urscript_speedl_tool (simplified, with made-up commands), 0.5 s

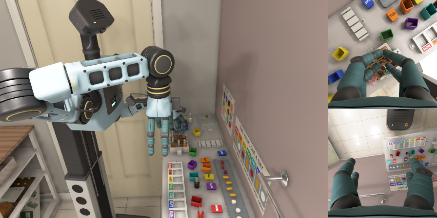R -25 375 545, 0 100 0, 14 0 99, 112, tips 19 -66 131, 19 66 131, -19 66 131, -19 -66 131. L 58 713 1088, 36 90 -25, -58 0 -82, 0, tips 18 8 130, 19 -6 130, -19 -11 131, -19 14 131. Base. Camera 831, -2 46 89, 100 5 0

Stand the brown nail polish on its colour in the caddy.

right: speedl(in_tool([0.000, 0.001, 0.000, 0.00, 0.00, 0.00]), a=5)
right: rq_move(0)
right: set_thumb([0.000, 0.000, 0.000])
right: set_index([0.000, 0.000, 0.000])
right: set_middle([0.000, 0.000, 0.000])
right: set_ring([0.000, 0.000, 0.000])
left: speedl(in_tool([-0.008, -0.003, 0.019, 0.00, 0.00, 0.01]), a=5)
left: rq_move(255)
left: set_thumb([0.000, 0.000, 0.000])
left: set_index([0.000, 0.000, 0.000])
left: set_middle([0.000, 0.000, 0.000])
left: set_ring([0.000, 0.000, 0.000])
set_base([0.000, 0.000, 0.000])
